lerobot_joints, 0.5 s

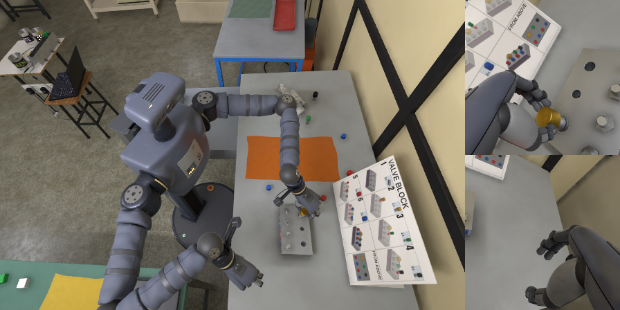R joints 95 69 -87 132 61 -84 73, 470 -259 1040, 0 -1 -100, 99 -16 0, 50, tips 15 14 124, 24 79 125, 7 79 125, -10 40 66, -22 39 60. L joints 84 30 -92 101 51 -69 67, 583 48 946, 0 0 -100, -98 20 0, 25, tips 15 -25 124, 23 -65 125, 6 -66 125, -10 -43 56, -22 -42 51. Torso joints 693. Base. Camera 535 -314 1919, -30 43 -85, 89 44 -10
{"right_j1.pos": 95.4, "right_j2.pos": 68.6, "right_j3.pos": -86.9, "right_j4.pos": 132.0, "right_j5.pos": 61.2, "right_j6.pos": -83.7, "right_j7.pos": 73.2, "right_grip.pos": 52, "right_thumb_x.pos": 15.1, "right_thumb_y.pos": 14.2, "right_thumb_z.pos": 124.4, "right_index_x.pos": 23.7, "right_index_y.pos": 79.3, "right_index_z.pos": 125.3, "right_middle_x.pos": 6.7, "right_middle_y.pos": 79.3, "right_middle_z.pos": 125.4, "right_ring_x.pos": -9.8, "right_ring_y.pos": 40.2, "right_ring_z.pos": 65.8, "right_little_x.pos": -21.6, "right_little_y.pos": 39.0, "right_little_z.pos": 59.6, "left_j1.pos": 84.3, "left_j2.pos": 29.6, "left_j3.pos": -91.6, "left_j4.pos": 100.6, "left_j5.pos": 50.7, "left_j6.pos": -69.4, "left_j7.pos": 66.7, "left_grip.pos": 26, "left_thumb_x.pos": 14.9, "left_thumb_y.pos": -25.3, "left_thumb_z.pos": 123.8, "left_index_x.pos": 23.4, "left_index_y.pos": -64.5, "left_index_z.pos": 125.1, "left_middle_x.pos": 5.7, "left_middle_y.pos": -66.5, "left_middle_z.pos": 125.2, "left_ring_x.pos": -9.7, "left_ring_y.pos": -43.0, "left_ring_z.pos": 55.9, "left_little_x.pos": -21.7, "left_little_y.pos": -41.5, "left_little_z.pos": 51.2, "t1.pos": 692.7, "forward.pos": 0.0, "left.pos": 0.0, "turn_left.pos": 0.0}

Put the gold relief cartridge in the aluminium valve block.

{"right_j1.pos": 95.4, "right_j2.pos": 68.6, "right_j3.pos": -86.9, "right_j4.pos": 132.1, "right_j5.pos": 61.2, "right_j6.pos": -83.7, "right_j7.pos": 73.3, "right_grip.pos": 52, "right_thumb_x.pos": 15.2, "right_thumb_y.pos": 14.8, "right_thumb_z.pos": 124.4, "right_index_x.pos": 23.7, "right_index_y.pos": 79.6, "right_index_z.pos": 125.3, "right_middle_x.pos": 6.7, "right_middle_y.pos": 79.4, "right_middle_z.pos": 125.4, "right_ring_x.pos": -9.8, "right_ring_y.pos": 40.3, "right_ring_z.pos": 66.4, "right_little_x.pos": -21.4, "right_little_y.pos": 39.0, "right_little_z.pos": 59.5, "left_j1.pos": 83.8, "left_j2.pos": 30.0, "left_j3.pos": -92.7, "left_j4.pos": 104.3, "left_j5.pos": 44.3, "left_j6.pos": -70.7, "left_j7.pos": 70.6, "left_grip.pos": 11, "left_thumb_x.pos": 14.7, "left_thumb_y.pos": -36.0, "left_thumb_z.pos": 122.0, "left_index_x.pos": 22.8, "left_index_y.pos": -61.0, "left_index_z.pos": 124.4, "left_middle_x.pos": 5.7, "left_middle_y.pos": -59.9, "left_middle_z.pos": 122.6, "left_ring_x.pos": -9.9, "left_ring_y.pos": -43.2, "left_ring_z.pos": 55.8, "left_little_x.pos": -20.8, "left_little_y.pos": -40.7, "left_little_z.pos": 52.0, "t1.pos": 693.1, "forward.pos": 0.0, "left.pos": 0.0, "turn_left.pos": 0.0}
